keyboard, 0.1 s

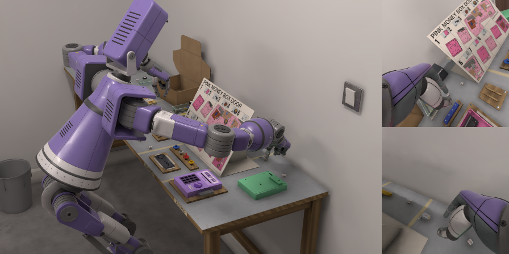R 328 1054 1914, -28 91 31, 84 7 55, 16, tips 15 25 124, 15 69 125, 7 43 74, -10 40 66. L -140 950 2309, 0 100 0, -100 0 -2, 4, tips 15 -33 125, 16 -61 126, 7 -44 74, -10 -40 66. Base. Camera 1122, 0 44 90, 100 0 0

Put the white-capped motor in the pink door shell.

R> d1 f5 w9
